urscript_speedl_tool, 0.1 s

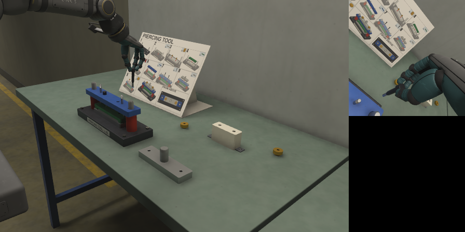R -126 265 996, 2 100 0, 76 -1 65, 7, tips 12 27 104, 20 45 105, 5 47 105. Base. Camera 500, 1 40 92, 100 -2 0

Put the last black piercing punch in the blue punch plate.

speedl(in_tool([0.094, -0.050, 0.110, -0.07, -0.02, -0.08]), a=5)
rq_move(255)
set_thumb([0.000, 0.000, 0.000])
set_index([0.000, 0.000, 0.000])
set_middle([0.000, 0.000, 0.000])
set_base([0.000, 0.000, 0.00])
